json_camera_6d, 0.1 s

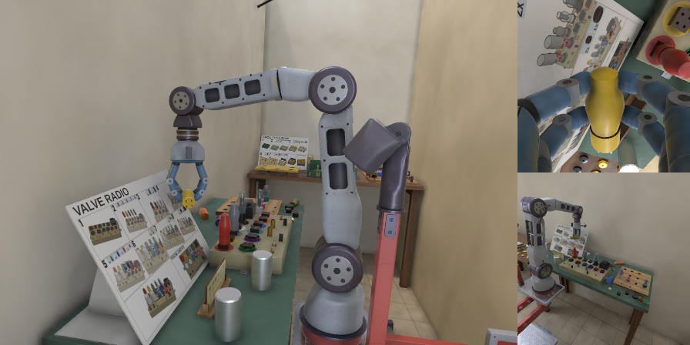R -197 60 921, -3 99 14, 96 -1 27, 16, tips 18 -15 146, 18 17 146, -18 22 147, -18 -20 146. Base. Camera 426, 4 -98 -18
{"arm": {"position": [-0.197, 0.060, 0.921], "rotation": [-0.267, -0.140, 0.953, 0.963, -0.005, 0.269], "gripper": 0.016, "thumb": [0.018, -0.015, 0.146], "index": [0.018, 0.017, 0.146], "middle": [-0.018, 0.022, 0.147], "ring": [-0.018, -0.020, 0.146]}, "base": [0.000, 0.000, 0.000]}

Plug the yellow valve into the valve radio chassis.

{"arm": {"position": [-0.179, 0.058, 0.939], "rotation": [-0.317, -0.140, 0.938, 0.948, -0.027, 0.316], "gripper": 0.001, "thumb": [0.018, 0.015, 0.129], "index": [0.018, -0.026, 0.118], "middle": [-0.018, -0.026, 0.117], "ring": [-0.018, 0.025, 0.119]}, "base": [0.000, 0.000, 0.000]}
